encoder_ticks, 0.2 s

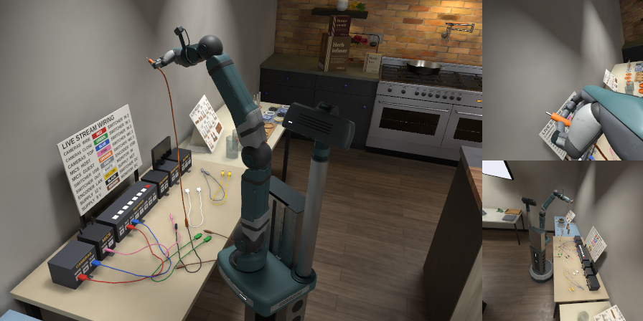R joints 69 -9 45 77 79, 231 -346 1691, 80 -43 -43, -51 -85 -10, 1, tips 18 34 106, 19 56 108, 6 46 62. Torso joints 647. Base. Camera 752 862 2043, -53 -70 -48, -81 58 3
2833,1951,2562,2926,2946,1,18,34,106,19,56,108,6,46,62,647,0,0,2048

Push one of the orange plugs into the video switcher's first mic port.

2833,1951,2561,2926,2946,0,19,40,104,20,49,104,6,46,62,647,0,0,2048
